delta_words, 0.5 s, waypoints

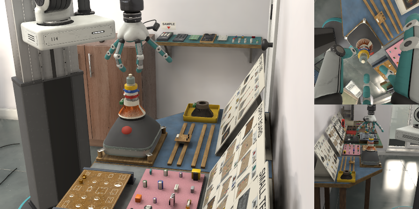R -86 398 1381, 0 100 0, -27 0 -96, 73, tips 0 -45 147, 113 -37 129, 26 36 146, -26 36 147, -112 -36 129. Base. Camera 710, -1 37 93, 100 2 0

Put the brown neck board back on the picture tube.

R right 107 down 4 away 11 ccw 33 open 1t500500500i500500500m500500500r500500500l500500501
